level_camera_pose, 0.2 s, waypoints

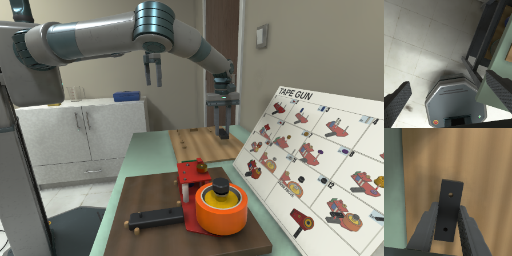R 121 272 804, 1 100 0, -100 1 -9, 33. L -227 93 1188, 0 100 0, 60 0 -80, 128. Base. Camera 334, -1 30 95, 100 3 0
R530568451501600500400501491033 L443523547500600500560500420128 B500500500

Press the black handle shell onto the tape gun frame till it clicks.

R521562437500600500405500470022
